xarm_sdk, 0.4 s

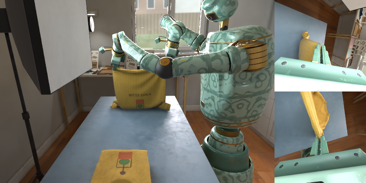R 355 -106 289, 24 -24 -94, -2 -97 24, 5. L 653 -99 287, 28 -60 -75, -9 -79 60, 4. Base. Camera 478 926 461, 4 -95 -30, -100 -4 -2
right.set_servo_cartesian([355.0, -105.6, 289.4, 165.5, -13.6, 2.0])
right.set_gripper_position(35)
left.set_servo_cartesian([652.7, -98.7, 287.2, 141.1, -15.9, 6.2])
left.set_gripper_position(31)
base.move(0.0, 0.0, 0.0)

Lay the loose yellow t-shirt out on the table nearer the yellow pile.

right.set_servo_cartesian([355.4, -76.9, 260.0, 165.9, -12.9, 2.0])
right.set_gripper_position(50)
left.set_servo_cartesian([652.7, -70.6, 258.6, 141.7, -15.7, 6.0])
left.set_gripper_position(50)
base.move(-0.1, 0.1, 0.0)
